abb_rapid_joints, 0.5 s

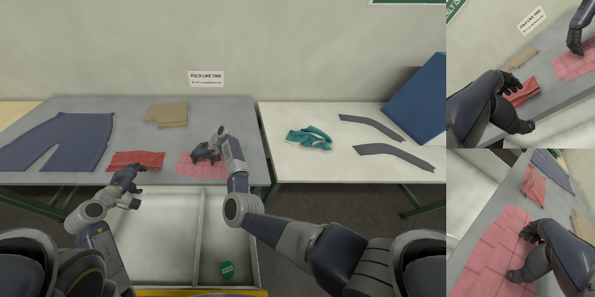R joints -39 52 44 46 4 -79 -78, 545 103 864, 0 2 -100, 12 99 2, 72, tips 15 3 124, 21 90 126, 4 91 125, -13 91 122, -28 91 109. L joints 0 -14 39 120 -135 59 141, 407 341 935, 38 -1 -92, -92 -1 -38, 69, tips 15 -5 124, 21 -89 125, 4 -89 125, -13 -90 121, -27 -92 108. Torso joints 636. Base. Head 0 50. Camera 110 2 1493, 64 0 -77, 0 -100 0
T_ROB_R: MoveAbsJ [-39.4,51.8,43.8,45.9,4.0,-78.9,-77.6], vmax, fine, tool0;
T_ROB_R: g_MoveTo 72.4;
T_ROB_R: Set_thumb [14.6,2.9,124.2];
T_ROB_R: Set_index [20.7,90.2,125.5];
T_ROB_R: Set_middle [3.9,90.5,125.5];
T_ROB_R: Set_ring [-12.5,90.6,121.8];
T_ROB_R: Set_little [-27.6,90.5,108.8];
T_ROB_L: MoveAbsJ [-0.1,-14.2,39.4,119.6,-135.0,59.4,141.3], vmax, fine, tool0;
T_ROB_L: g_MoveTo 69.5;
T_ROB_L: Set_thumb [14.9,-4.5,124.4];
T_ROB_L: Set_index [21.0,-89.0,125.4];
T_ROB_L: Set_middle [4.1,-89.1,125.1];
T_ROB_L: Set_ring [-12.9,-89.8,121.5];
T_ROB_L: Set_little [-27.4,-91.8,108.3];
Set_torso [636.5];
Set_base [0.0,0.0,0.0];
Set_head [0.1,49.8];

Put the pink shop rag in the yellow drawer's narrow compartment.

T_ROB_R: MoveAbsJ [-39.1,51.4,43.8,45.2,4.3,-78.1,-78.1], vmax, fine, tool0;
T_ROB_R: g_MoveTo 72.3;
T_ROB_R: Set_thumb [14.7,3.0,124.3];
T_ROB_R: Set_index [20.7,90.4,125.5];
T_ROB_R: Set_middle [4.0,90.2,125.4];
T_ROB_R: Set_ring [-12.5,90.3,121.7];
T_ROB_R: Set_little [-28.0,92.6,108.6];
T_ROB_L: g_MoveTo 69.6;
T_ROB_L: Set_thumb [14.9,-4.9,124.4];
T_ROB_L: Set_index [21.0,-89.4,125.3];
T_ROB_L: Set_middle [4.1,-89.2,125.1];
T_ROB_L: Set_ring [-12.8,-89.2,121.5];
T_ROB_L: Set_little [-27.4,-91.9,108.6];
Set_base [0.0,0.1,0.0];
